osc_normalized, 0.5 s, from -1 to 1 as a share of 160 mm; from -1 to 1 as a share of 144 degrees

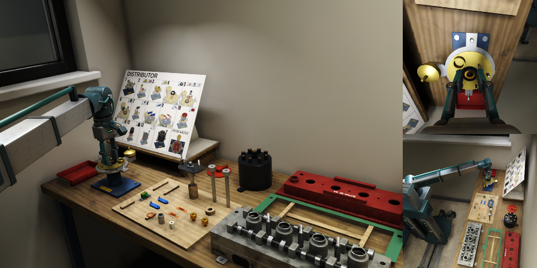R 382 -703 112, 0 0 -100, -9 100 0, 30. Base. Camera -609 -66 587, 62 -71 -34, -77 -63 -8

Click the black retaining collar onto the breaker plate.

[0.000, 0.000, 0.007, 0.000, 0.000, 0.000, 0.07, 0.000, 0.000, 0.000]
